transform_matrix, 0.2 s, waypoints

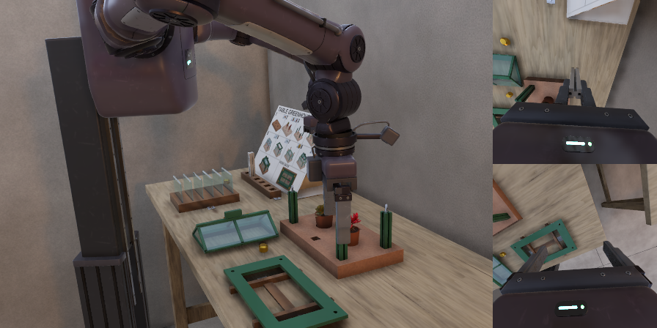R 408 -296 1082, 0 0 -100, 4 -100 0, 110. L 463 362 1028, 0 0 -100, 92 40 0, 20. Base. Camera 308 -1023 1391, -6 96 -27, 100 4 -7
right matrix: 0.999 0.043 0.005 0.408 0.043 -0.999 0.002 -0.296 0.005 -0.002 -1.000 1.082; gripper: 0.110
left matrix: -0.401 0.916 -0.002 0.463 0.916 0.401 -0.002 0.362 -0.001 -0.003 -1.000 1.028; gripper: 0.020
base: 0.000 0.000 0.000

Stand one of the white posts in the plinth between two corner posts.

right matrix: 0.999 0.043 0.006 0.408 0.043 -0.999 0.003 -0.296 0.006 -0.003 -1.000 1.082
left matrix: -0.400 0.916 0.003 0.494 0.916 0.400 -0.004 0.310 -0.004 0.001 -1.000 1.022; gripper: 0.000
